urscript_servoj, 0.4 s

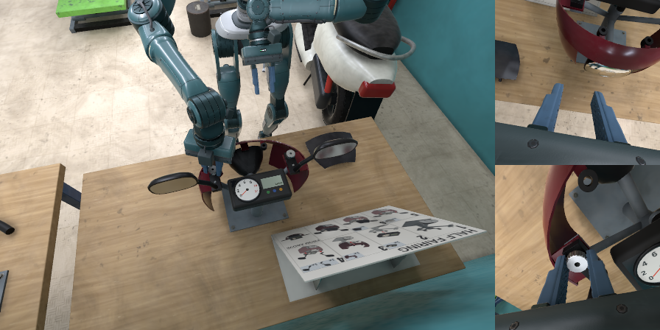R joints 78 27 -78 48 -109 84 -134, 641 -284 219, 11 -8 -99, 44 90 -3, 24. L joints 79 2 -95 106 -141 96 101, 428 -82 258, 64 -3 -77, -5 -100 0, 36. Torso joints 482. Base. Camera 947 -269 786, -46 12 -88, 24 97 1
servoj([1.3603, 0.4656, -1.3542, 0.8302, -1.9057, 1.4615, -2.3335]) # right
rq_move(199) # right
servoj([1.3742, 0.0328, -1.6635, 1.8505, -2.4639, 1.6725, 1.7616]) # left
rq_move(171) # left
set_torso([0.482])
set_base([0.000, 0.000, 0.0000])

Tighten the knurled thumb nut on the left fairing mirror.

servoj([1.3375, 0.4725, -1.3010, 0.8451, -1.9450, 1.4802, -1.4644]) # right
rq_move(207) # right
servoj([1.3747, 0.0322, -1.6635, 1.8520, -2.4640, 1.6743, 1.7628]) # left
set_base([0.000, 0.000, -0.0001])
